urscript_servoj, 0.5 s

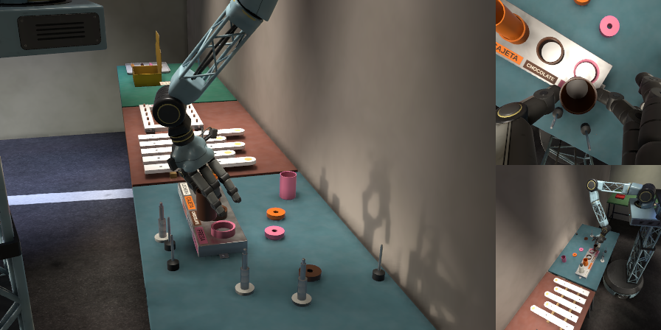R joints 15 85 22 130 -163 54 -132, 462 102 947, 34 6 -94, 23 -97 2, 49, tips 0 -38 176, 30 95 176, 0 34 178, -30 99 175. Torso joints 936. Camera -91 -1154 1576, 44 81 -37, 88 -48 1
servoj([0.2586, 1.4762, 0.3902, 2.2612, -2.8502, 0.9460, -2.3011])
rq_move(173)
set_thumb([0.000, -0.038, 0.176])
set_index([0.030, 0.095, 0.176])
set_middle([0.000, 0.034, 0.178])
set_ring([-0.030, 0.099, 0.175])
set_torso([0.936])

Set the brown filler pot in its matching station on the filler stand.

servoj([0.1731, 1.4664, 0.4014, 2.1919, -2.8400, 0.8574, -2.3745])
rq_move(198)
set_thumb([0.000, -0.024, 0.172])
set_index([0.030, 0.095, 0.177])
set_middle([0.000, 0.012, 0.172])
set_torso([0.935])
